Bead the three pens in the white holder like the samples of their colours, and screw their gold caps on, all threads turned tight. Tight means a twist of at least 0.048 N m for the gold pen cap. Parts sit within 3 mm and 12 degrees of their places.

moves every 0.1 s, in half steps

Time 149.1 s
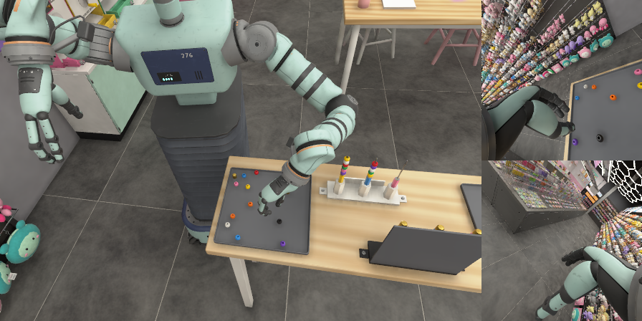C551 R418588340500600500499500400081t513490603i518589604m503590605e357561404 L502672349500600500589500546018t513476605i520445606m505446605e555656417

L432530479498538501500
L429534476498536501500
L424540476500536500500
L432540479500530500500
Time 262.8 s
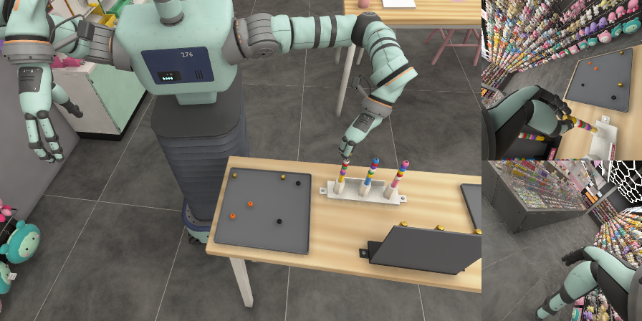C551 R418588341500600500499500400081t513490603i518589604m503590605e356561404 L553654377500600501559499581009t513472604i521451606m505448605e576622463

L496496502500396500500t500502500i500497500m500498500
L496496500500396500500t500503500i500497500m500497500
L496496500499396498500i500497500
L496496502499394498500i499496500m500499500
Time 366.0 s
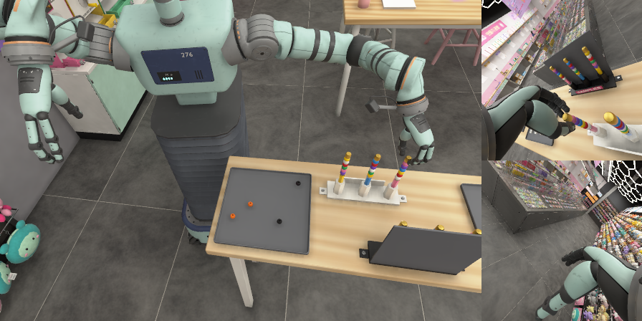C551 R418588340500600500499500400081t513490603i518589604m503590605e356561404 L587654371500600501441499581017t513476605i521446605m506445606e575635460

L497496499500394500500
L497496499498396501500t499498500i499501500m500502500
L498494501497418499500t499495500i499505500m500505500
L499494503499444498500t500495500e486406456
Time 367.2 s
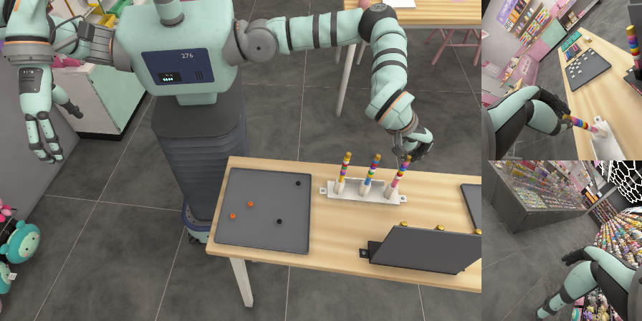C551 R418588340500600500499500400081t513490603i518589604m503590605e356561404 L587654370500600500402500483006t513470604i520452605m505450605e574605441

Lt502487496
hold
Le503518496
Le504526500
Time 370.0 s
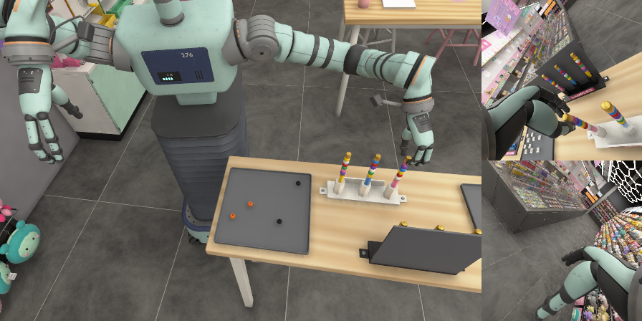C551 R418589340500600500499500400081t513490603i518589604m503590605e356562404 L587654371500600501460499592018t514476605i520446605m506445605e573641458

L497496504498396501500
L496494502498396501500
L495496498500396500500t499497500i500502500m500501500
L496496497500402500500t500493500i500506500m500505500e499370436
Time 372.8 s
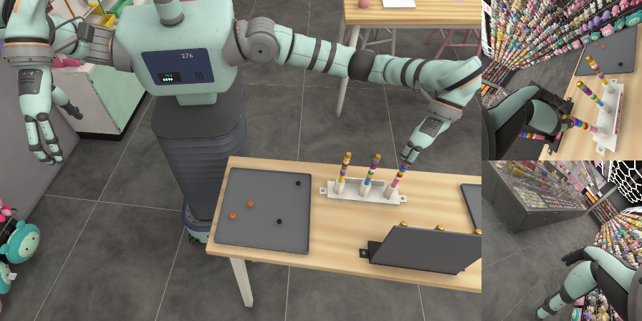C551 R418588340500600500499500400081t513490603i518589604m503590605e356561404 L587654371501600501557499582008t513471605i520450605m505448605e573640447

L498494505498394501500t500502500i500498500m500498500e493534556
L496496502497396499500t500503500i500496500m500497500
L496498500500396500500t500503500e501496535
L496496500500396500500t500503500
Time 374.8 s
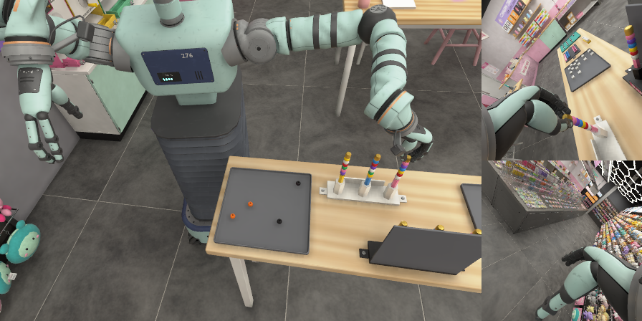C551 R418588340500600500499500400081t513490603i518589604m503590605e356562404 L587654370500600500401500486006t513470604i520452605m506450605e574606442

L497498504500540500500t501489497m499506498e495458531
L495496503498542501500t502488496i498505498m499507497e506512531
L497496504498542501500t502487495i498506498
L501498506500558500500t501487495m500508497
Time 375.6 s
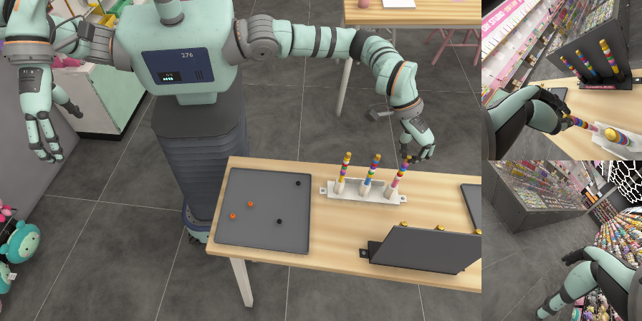C551 R418588340500600500499500400081t513490603i518589604m503590605e356561404 L587654371500600501436499577005t514469604i520451605m505450605e575634459

L499498503500604500500
L499498503500606500500e491534480
L498498501500606500500
L498498501500606500500t498487495
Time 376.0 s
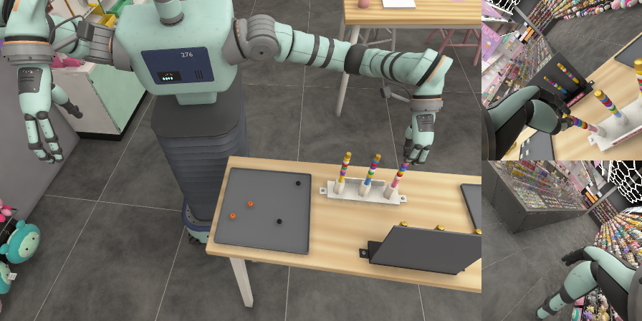C551 R418588340500600500499500400081t513490603i518589604m503590605e356561404 L587654371500600501500499600005t514469604i520451605m505451605e573642456

L499496503499606498500e504480438
L498496501497604499500
L497496499500604500500t499488496i499506498m500506498
L499494503500550500500t500494498i499503499m500503499
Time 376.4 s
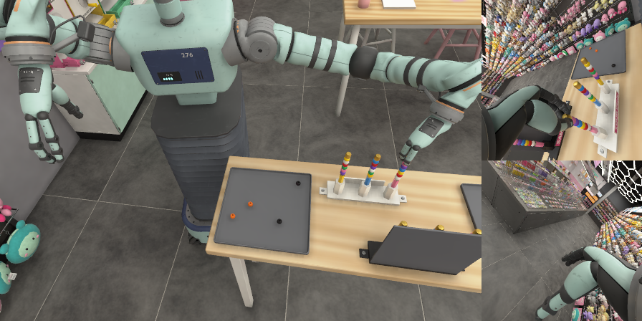C551 R418588340500600500499500400081t513490603i518589604m503590605e356561404 L587654371500600500572500569005t513469604i520452605m505451605e574634442

L499494503500462500500t501500500i500499500m500499500e499520525
L496494506500410500500t500501500i500499500
L497494508499396498500t500501500i500498500m500498500
L497494504499394498500t500502500i500498500m500498500e495524560
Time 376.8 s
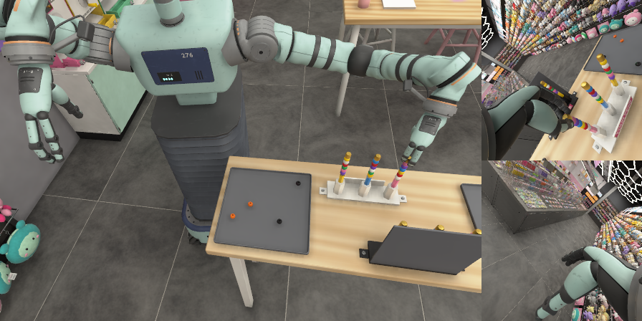C551 R418588341500600500499500400081t513490603i518589604m503590605e356561404 L587654371500600501539499592009t514471605i521450605m505448605e574639453

L496496502500396500500t500503500i500496500m500497500
L496498500498396501500e502490537
L496498500498396501500t500503500i500498500
L498496501498396501500e512450501
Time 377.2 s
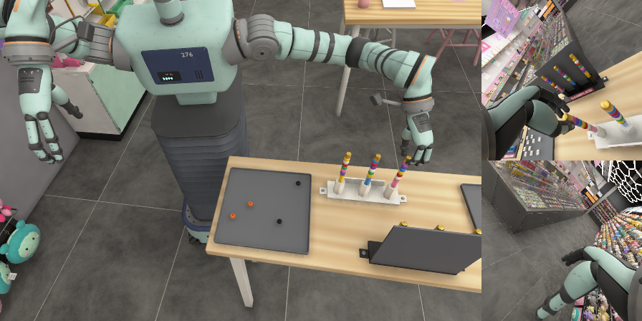C551 R418589340500600500499500400081t513490603i518589604m503590605e356561404 L587654371500600501462499592015t513474605i521446605m505446605e574637461

L498496501500394500500
L496496502500394500500t499501500
L496496500500396500500t499499500m501501500
L496494500498408501500t499494500i500504501m501505500
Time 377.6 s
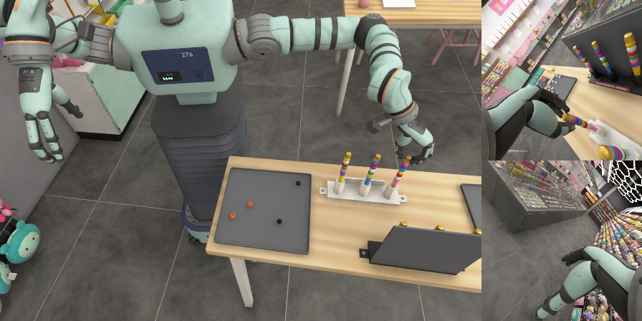C551 R418588340500600500499500400081t513490603i518589604m503590605e356561404 L587654371500600501407499538016t513475605i520446605m505445605e576615454

L498492501497428499500t500494500
L502492504499440498500t500494500i499505500m500506500e440336429
L503490505500444500500t500498500i499507500e423352421
L496492502498464501500t500498499i499504499m500502499e444422442
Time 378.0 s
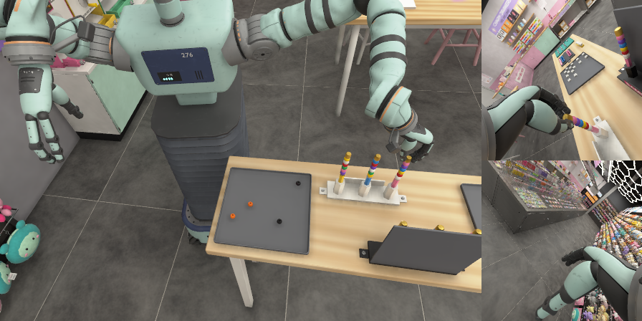C551 R418588340500600500499500400081t513490603i518589604m503590605e356561404 L587654371500600501401500488009t512472605i520450606m506450606e565584439

L494494501t501491497i499504498m499503498e477476475
L497494504500498500500t502485495i499505497m499505497e495496494
L500494504500502500500t502487496i499504498e502502499
L499494507500524500500t502489497e533542533
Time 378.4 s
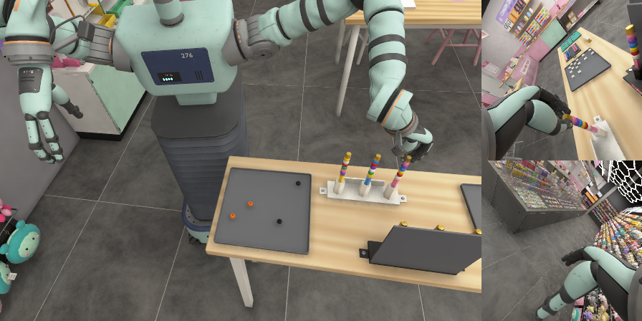C551 R418588340500600500499500400081t513490603i518589604m503590605e357561404 L587654370500600500401500483006t512470605i520451605m505450605e563581437

L495496504500554500500i499505498e572622572
L495498503500570500500t502488496i499506498
L500498504498582501500t502487496i499507498m500506498
L501498506499596498500t502486495i498508497m500506497
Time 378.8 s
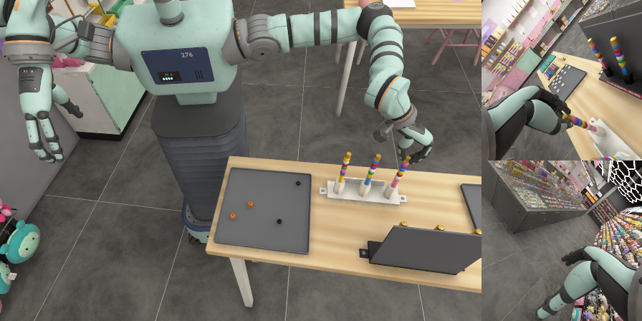C551 R418588341500600500499500400081t513490603i518589604m503590605e356561404 L587654370499600500405499532006t513469605i521451606m505451605e576614452

L501496506499602498500t501486495
L500496504499604498500e486608531
L500496504499606498500
L500496504498604501500
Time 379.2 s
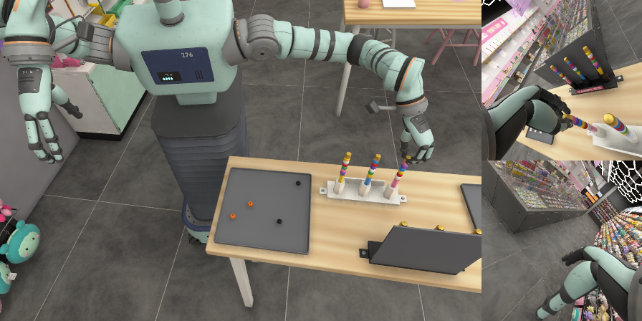C551 R418588340500600500499500400081t513490603i518589604m503590605e356561404 L587654371500600501456499590006t513469605i520451605m505451605e574637460

L502496504500604500500e492532477
L501496502499606498500
L498496501499606498500
L498496501499606498500e505476436
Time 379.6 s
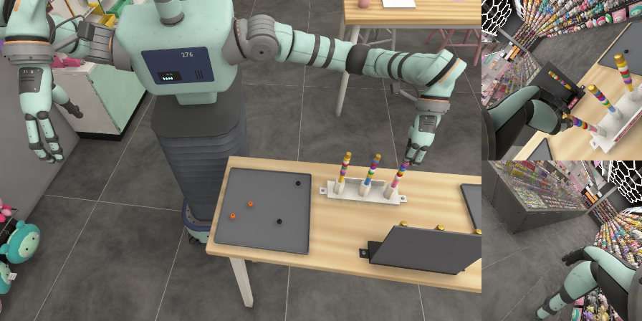C551 R418588340500600500499500400081t513490603i518589604m503590605e356561404 L587654371500600501524500597006t513469605i520451605m505451605e574640454

L498496501500606500500
L498496501500598500500t500488496i499507498m500505498
L499494503498532501500t500495498i500503499m500502499
L498494505500450500500t500501500i500499500m500499500e499526536
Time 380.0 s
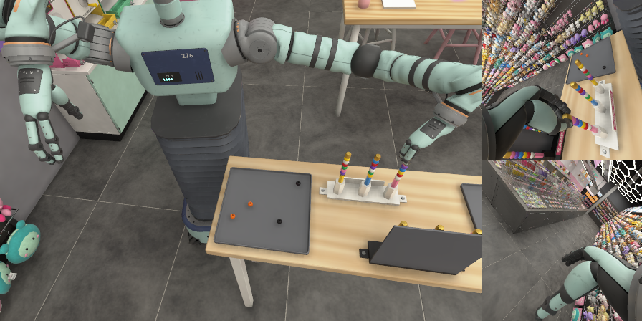C551 R418588340500600500499500400081t513490603i518589604m503590605e356562404 L588654370500600500581500558006t513469605i520451606m505451605e574633442

L497494508500406500500m500499500
L496494506499394498500t500502500i499498500m500498500e495536569
L497494504499394498500t501502500i500497500m500498500
L496496502500396500500t501504500i500495500m500496500e499502545
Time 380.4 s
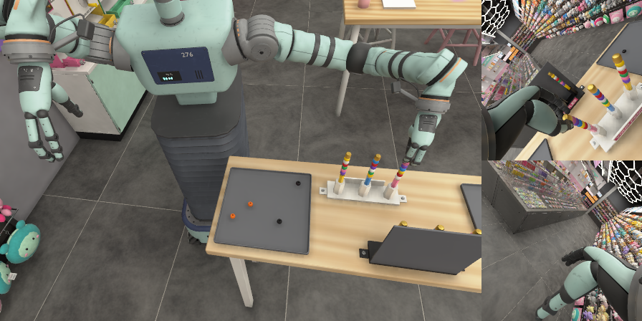C551 R418588341500600500499500400081t513490603i518589604m503590605e356561404 L587654371500600501526499597010t512472605i520449606m505448606e574639457

L496498500500396500500
L496496500498394501500t500503500i500498500m500499500
L496496502497396499500e512444501
L496496502499396498500
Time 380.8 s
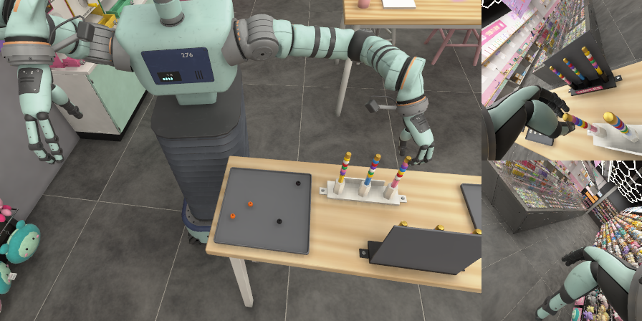C551 R418588340500600500499500400081t513490603i518589604m503590605e356561404 L587654371500600501441500581017t513475605i520445606m505446605e575632461

L497496499500394500500
L497496499498396501500t500497500i500502500m500502500
L496496500498404501500t500494500i500506500m500505500
L499492503500412500500t500494500m500505500
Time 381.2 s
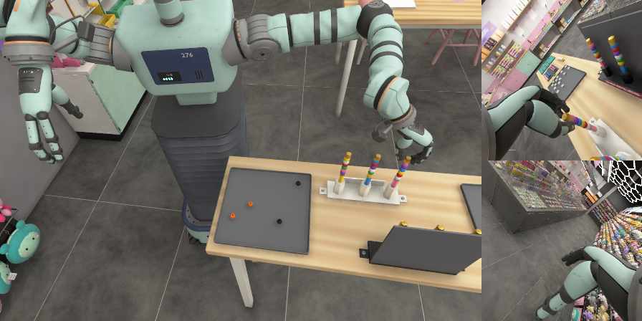C551 R418588340500600500499500400081t513490603i518589604m503590605e356561404 L586655370500600501402500518014t513474605i520447606m505448605e575604449

L503490505499426498500t500494500i500506500m500505500e421336409
L499488503497458499500t500499500i500506500
L494492501498488501500t500495498i499503499m500502499
L500494504t501490496i498504498m500504497
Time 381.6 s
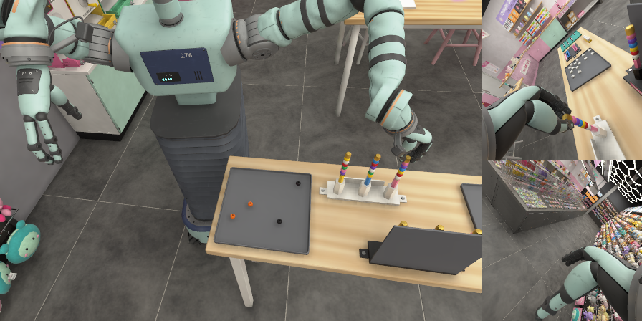C551 R418589340500600500499500400081t513490603i518589604m503590605e357561404 L587654370500600500402500483008t512472605i521451606m505451606e564583437

Lt502484494i498506497m500506496
hold
Lt502487495
L495494503
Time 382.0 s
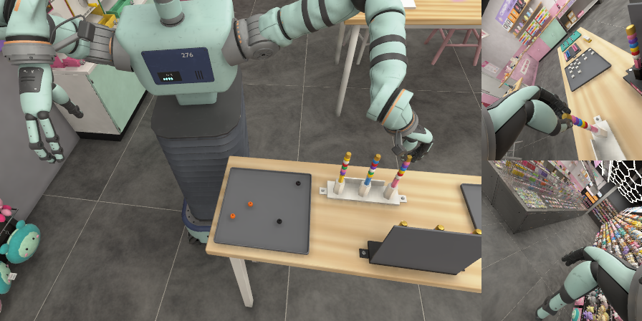C551 R418588340500600500499500400081t513490603i518589604m503590605e356561404 L587654370500600500401500483006t512469604i520451606m505451605e564583437

L495494504i498507497
hold
hold
hold
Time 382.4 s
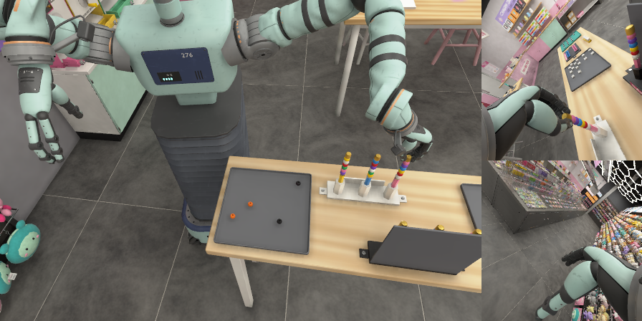C551 R418588340500600500499500400081t513490603i518589604m503590605e356561404 L587654371500600500401500483006t513469604i520451605m505451605e564583437

L498494505500532500500
L497496504500564500500e572636577
L496498502500578500500
L502498508500590500500
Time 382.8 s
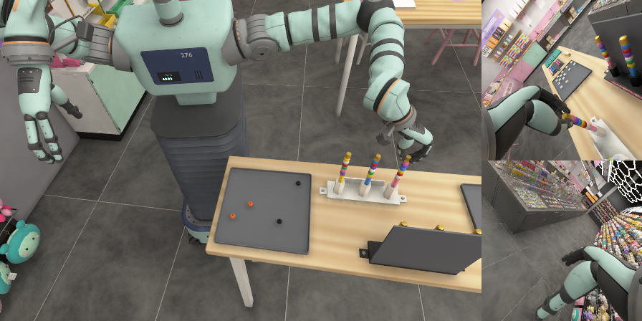C551 R418588340500600500499500400081t513490603i518589604m503590605e356561404 L586654370499600501402499522006t513469604i520450605m505451605e575607450

L501498506497600499500
L500498504497604499500e491630546
L500496504499606498500
L500496504499606498500
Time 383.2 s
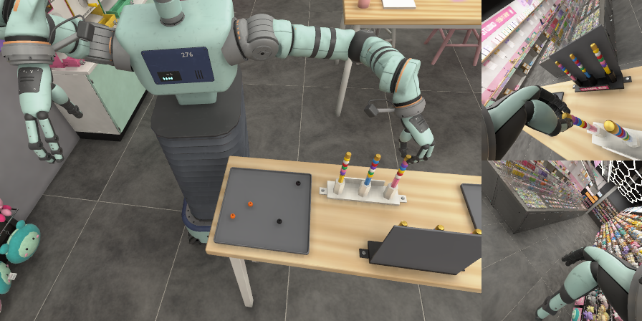C551 R418588340500600500499500400081t513490603i518589604m503590605e356561404 L587654371500600501446499584006t513469604i520450605m505451605e575635460

L502496504499604498500e489548485
L501498502500604500500
L498498501500606500500
L499496503499606498500e504486443
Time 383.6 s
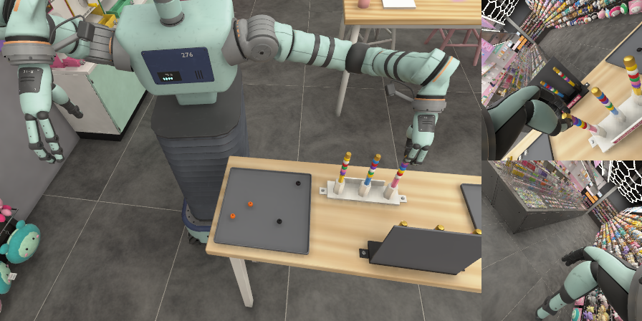C551 R418588340500600500499500400081t513490603i518589604m503590605e356561404 L587654371500600501522499598006t513469604i520450605m505451604e574640455

L499496503500606500500
L498496501500604500500
L498494501498578501500t500492498i499505498m500503499
L497494504500498500500t500498500i500501500m500501500e499500498
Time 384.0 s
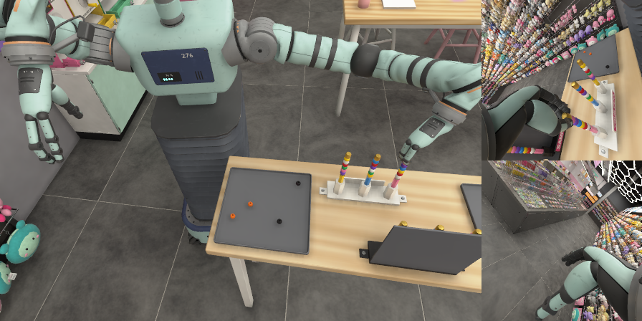C551 R418588340500600500499500400081t513490603i518589604m503590605e356562404 L588654371500600500581500558006t513469604i520450605m505451605e574633442

L495494504502426499500t500501500i500499500m500499500e498536552
L497494508499400498500t500501500i500498500m500498500
L498494505497396499500t500502500i500498500
L496494502498394501500t501502500i500497500m500498500e497514555
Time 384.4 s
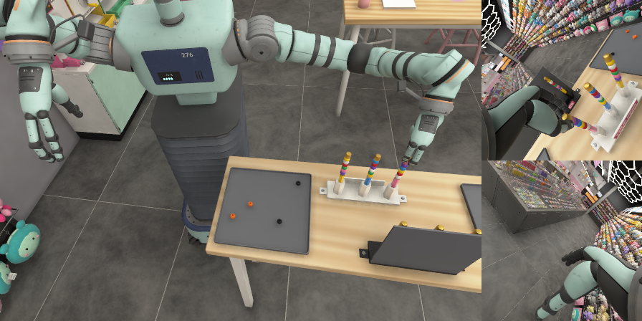C551 R418588341500600500499500400081t513490603i518589604m503590605e356561404 L587654371500600501538499593010t513471604i520448606m505449605e574639455

L496496500500394500500t501502500m500498500
L498496501500396500500e505476524
L496496502497396499500t500502500
L496496502497394499500t499502500m500499500
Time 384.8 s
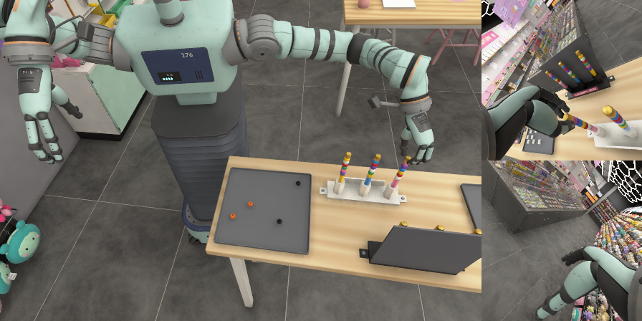C551 R418588340500600500499500400081t513490603i518589604m503590605e356561404 L587654371500600501451500587015t514474604i520446606m505447605e575634462

L496496502500396500500
L496496500501396502500
L496496497498396501500t499496500i500505500m500504500
L498496501499400498500t500495500i500506500m500505500
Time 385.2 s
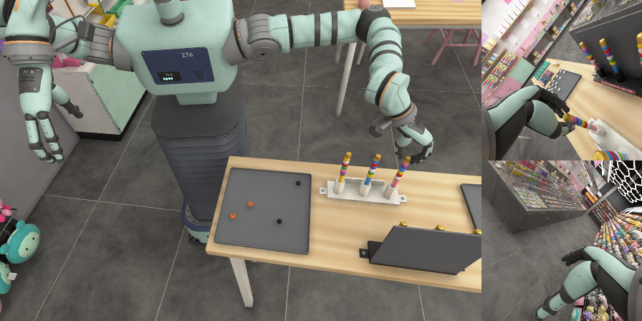C551 R418588340500600500499500400081t513490603i518589604m503590605e356561404 L586654371499600501404499527015t513475604i520446606m505447605e576608451

L502492504499410498500t500495500i500506500e426318400
L500486504497442499500t500495500i500507500m500505500e437388428
Lt500497499i499503499m500501499
L499494503498496501500t501492497i499504498m500503498
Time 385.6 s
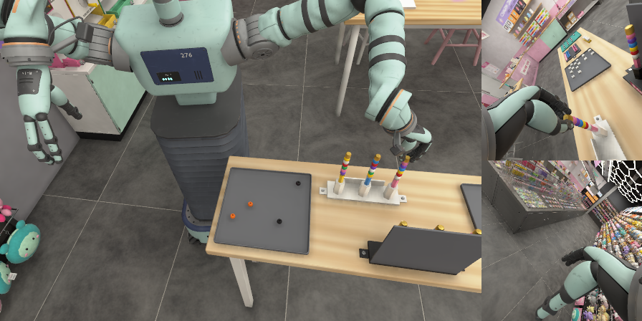C551 R418589340500600500499500400081t513490603i518589604m503590605e356561404 L587654371500600500401500483008t512472605i521452607m505451606e565584438

L500496504500504500500t502487495i498506497m500505497
L498494505500540500500t502486495
L495496503500580500500i498507497m499506497e574654591
L495498503498598501500
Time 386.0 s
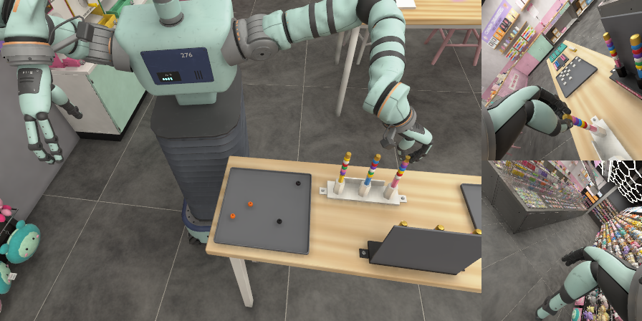C551 R418588340500600500499500400081t513490603i518589604m503590605e356561404 L586654370499600500401499513006t513470604i520452606m505451605e574601448

L504496509500602500500
L501496506499606498500m500506498
L498496505499606498500
L500498504499604498500
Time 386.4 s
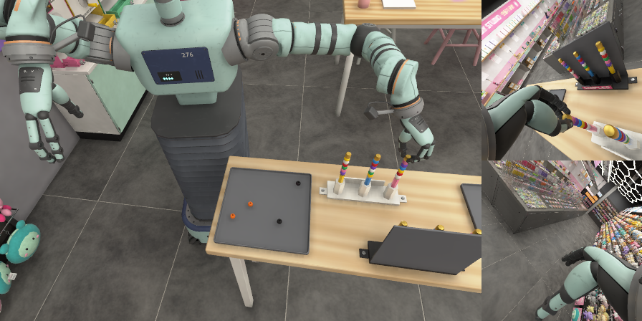C551 R418588340500600500499500400081t513490603i518589604m503590605e356561404 L587654371500600501439499579006t513470604i520451605m505451605e576630461

L502498504497604499500
L502498504500606500500e492536479
L501498502500606500500
L500496500500606500500
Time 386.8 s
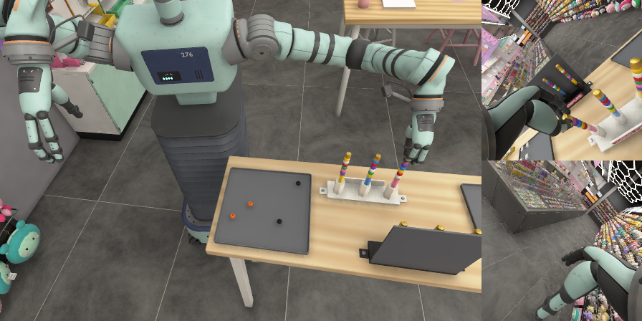C551 R418588340500600500499500400081t513490603i518589604m503590605e356561404 L587654371499600501514500599006t513470604i520451605m505451605e574638458

L498496501499604498500e504480434
L496496502499606498500
L499494503500600500500t500489496i499506498m500504498
L499494503500532500500t500495498i500503499m500502499
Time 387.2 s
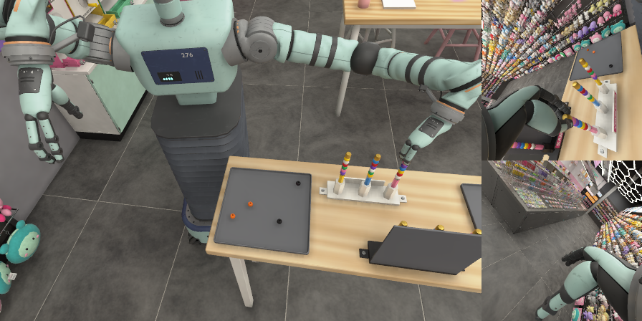C551 R418588340500600500499500400081t513490603i518589604m503590605e356561404 L587654371500600501580500560006t513470604i520451605m505451605e574631443

L497494504500448500500t500501500i500499500m500499500e500524538
L495494509500406500500m500499500
L497494508499396498500t500502500i499498500m500498500
L497494504499394498500t501502500i500497500m500498500e497516559
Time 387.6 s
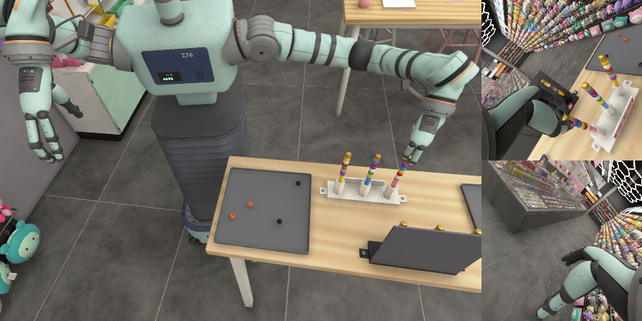C551 R418588341500600500499500400081t513490603i518589604m503590605e356561404 L587654371500600501536499593010t512472604i520450605m505449605e575636455

L496496500498396501500t500503500i500496500m500498500
L496496500498396501500i500497500m500498500e503480534
L498496501500396500500t500502500i500498500
L498496501499396498500
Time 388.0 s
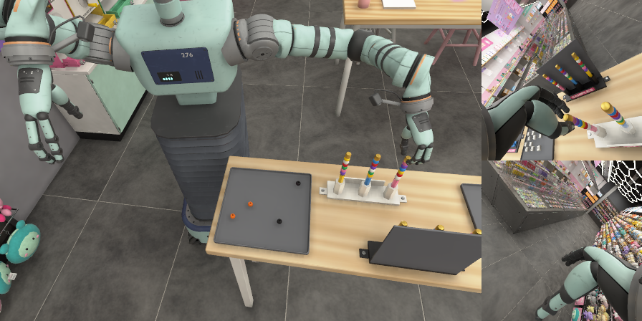C551 R418588340500600500499500400081t513490603i518589604m503590605e356561404 L587654371500600501458499591015t513475604i520446605m505447605e575632463

L496496502497394499500
L496496500498394501500m500499500
L496496500500396500500t500499500i500502500m501502500
L497496499500394500500t500495500i500505500m501505500
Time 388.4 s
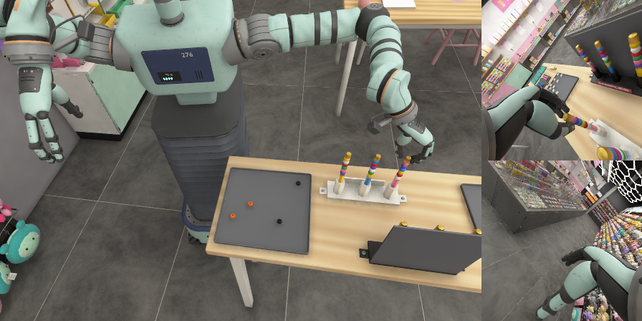C551 R418588340500600500499500400081t513490603i518589604m503590605e356561404 L587654371500600501406500534016t513475604i520446605m505446605e576609453

L499494503500396500500t500496500i500505500
L499490503497430499500t500496500i500505500m500505500
L496490502497472499500t500501500i500504500m500506500
L499492503t501497499i500502499m499502499
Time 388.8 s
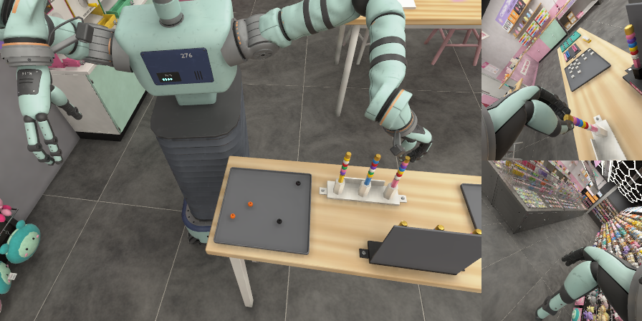C551 R418589340500600500499500400081t513490603i518589604m503590605e357561404 L587654371500600500402500483009t512473605i520451606m506451606e566586438

Lt501491497i499504498m499503498
Lt502485495i499505498m499504497
L497494504499528498500t502484495i499506498m500506497
L495496503500572500500i499507497m500506497e561618582
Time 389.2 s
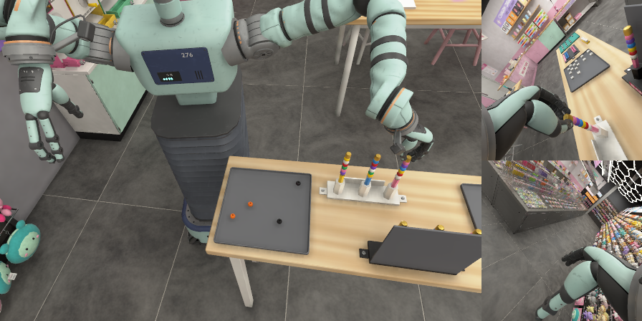C551 R418588340500600500499500400081t513490603i518589604m503590605e356561404 L587654371500600500400500491006t513470604i520451605m505452605e568589441

L495498504500598500500t501486495i498509497m500507497
L501498506498606501500
L501498506499606498500
L500498504499606498500
